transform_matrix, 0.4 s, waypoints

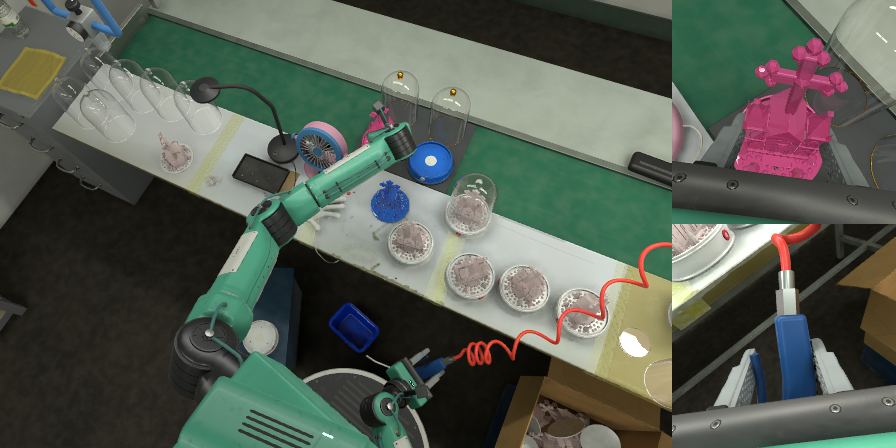R 372 -55 723, 84 -16 -52, -29 -94 -17, 53. L 795 424 844, 38 56 -74, 83 -56 0, 70. Base. Camera 204 -63 2012, 23 32 -92, 63 -77 -11
right matrix: 0.459 -0.289 0.840 0.372 -0.295 -0.942 -0.163 -0.055 0.838 -0.173 -0.517 0.723; gripper: 0.053
left matrix: 0.412 0.830 0.376 0.795 0.615 -0.558 0.558 0.424 0.672 0.001 -0.740 0.844; gripper: 0.070
base: 0.000 0.000 0.000

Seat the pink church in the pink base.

right matrix: 0.454 -0.293 0.841 0.371 -0.295 -0.941 -0.168 -0.055 0.841 -0.172 -0.513 0.724; gripper: 0.052
left matrix: 0.407 0.830 0.381 0.800 0.613 -0.558 0.560 0.431 0.678 0.006 -0.735 0.834; gripper: 0.065
base: 0.001 0.000 0.000
